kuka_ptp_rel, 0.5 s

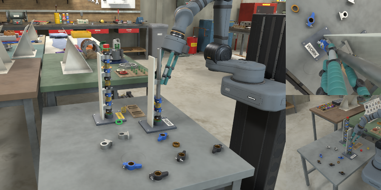R joints 66 -61 -6 133 -4 37 -112, 441 -159 223, 36 2 -93, 93 4 36, 38. Torso joints 664. Base. Camera 1031 709 529, -47 -82 -34, -87 49 1

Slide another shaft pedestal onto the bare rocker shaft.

PTP_REL {A1 5.87, A2 -7.65, A3 11.05, A4 5.70, A5 8.33, A6 -19.56, A7 3.05}
GRIP(31.8)
